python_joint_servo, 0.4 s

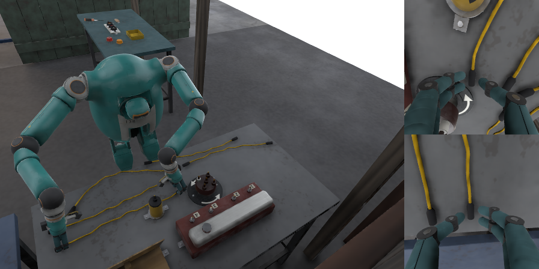R joints 55 63 -37 74 -119 89 -168, 545 -473 43, 10 -19 -98, 99 8 9, 24, tips 0 -21 145, 12 20 147, -12 20 147. L joints 90 21 -76 63 -103 91 -105, 534 26 44, 3 18 -98, -97 -23 -7, 23, tips 0 21 146, 12 -19 146, -12 -19 146. Torso joints 474. Base. Camera 1148 -280 1006, -61 42 -67, 52 85 6
right.servo_j([0.956, 1.098, -0.641, 1.291, -2.085, 1.560, -2.934])
right.gripper.move(0.024)
right.move_thumb(0.000, -0.021, 0.145)
right.move_index(0.012, 0.020, 0.147)
right.move_middle(-0.012, 0.020, 0.147)
left.servo_j([1.579, 0.363, -1.323, 1.103, -1.796, 1.588, -1.841])
left.gripper.move(0.023)
left.move_thumb(0.000, 0.021, 0.146)
left.move_index(0.012, -0.019, 0.146)
left.move_middle(-0.012, -0.019, 0.146)
torso.move(0.474)
base.move(0.000, 0.000, 0.000)

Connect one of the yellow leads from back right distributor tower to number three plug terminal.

right.servo_j([0.944, 1.074, -0.646, 1.243, -2.076, 1.528, -2.942])
right.move_thumb(0.000, -0.021, 0.146)
left.servo_j([1.554, 0.353, -1.339, 1.088, -1.812, 1.556, -1.858])
